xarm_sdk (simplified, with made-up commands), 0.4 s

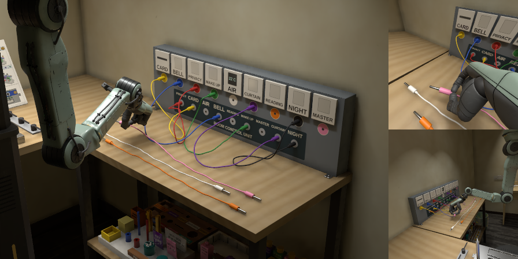R 509 275 852, -11 39 -91, 96 27 0, 0, tips 22 44 129, 25 63 131, 8 54 76, -13 52 68. Camera -502 -1263 1620, 60 70 -39, 76 -66 0
arm.set_servo_cartesian([509.5, 275.3, 852.3, 179.8, -23.9, 105.9])
arm.set_gripper_position(0)
arm.move_thumb(22.2, 44.1, 129.0)
arm.move_index(25.3, 63.2, 131.2)
arm.move_middle(7.8, 54.2, 75.7)
arm.move_ring(-13.4, 52.2, 67.6)

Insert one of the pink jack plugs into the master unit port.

arm.set_servo_cartesian([528.0, 212.8, 937.0, 177.5, -23.3, 89.4])
arm.set_gripper_position(3)
arm.move_thumb(23.2, 52.1, 125.0)
arm.move_index(26.3, 56.2, 127.2)
arm.move_middle(7.9, 53.4, 76.4)
arm.move_ring(-13.4, 52.3, 67.6)
